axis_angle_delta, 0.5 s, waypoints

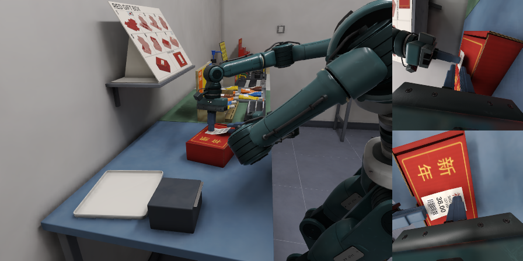R 534 20 86, -1 13 -99, 99 10 0, 0. L 454 9 96, 98 10 -16, -16 -1 -99, 12. Base. Camera 67 802 453, 53 -76 -38, -83 -55 -4

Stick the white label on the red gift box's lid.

right position: -2.1 -0.4 0.6; rotation: 0.36 0.93 -0.01 0.4; gripper: 2.0
left position: -1.9 5.5 2.0; rotation: -0.03 0.87 -0.50 7.5
base: 0.0 0.0 0.0
